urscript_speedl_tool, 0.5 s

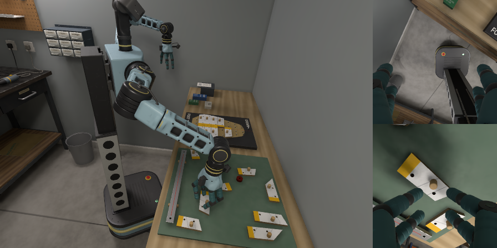R 98 617 467, -11 99 -8, 60 0 -80, 31, tips 19 -24 131, 19 23 131, -19 23 131, -19 -23 131. L -112 385 1346, 0 100 0, 40 0 -91, 112, tips 19 66 131, 19 -66 131, -19 -66 131, -19 66 131. Base. Camera 678, 3 54 84, 100 -5 0

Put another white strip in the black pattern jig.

speedl(in_tool([0.004, -0.004, 0.038, 0.00, 0.00, 0.00]), a=5) # right
rq_move(210) # right
set_thumb([0.000, 0.014, 0.000]) # right
set_index([0.000, -0.011, 0.000]) # right
set_middle([0.000, -0.012, 0.000]) # right
set_ring([0.000, 0.011, 0.000]) # right
speedl(in_tool([0.000, 0.000, 0.000, 0.00, 0.00, 0.00]), a=5) # left
rq_move(0) # left
set_thumb([0.000, 0.000, 0.000]) # left
set_index([0.000, 0.000, 0.000]) # left
set_middle([0.000, 0.000, 0.000]) # left
set_ring([0.000, 0.000, 0.000]) # left
set_base([0.000, 0.000, 0.000])
